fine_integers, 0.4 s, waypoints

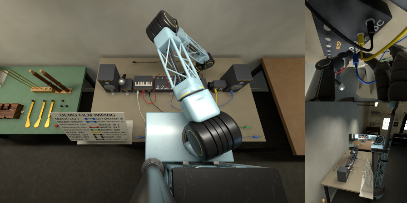R 546 -15 101, -22 57 -79, -94 -34 1, 7, tips 0 -18 174, 30 91 178, 0 12 178, -30 91 178. Base. Head 0 69. Camera -4 203 1105, 36 0 -93, 0 -100 0
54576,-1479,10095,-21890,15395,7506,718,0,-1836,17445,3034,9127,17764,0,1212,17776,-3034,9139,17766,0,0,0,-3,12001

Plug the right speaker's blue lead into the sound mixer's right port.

54767,-1300,10943,-23859,17221,5148,0,0,27,16673,3034,9367,17626,0,-1777,16193,-3034,9381,17719,7,1,1,4,11980
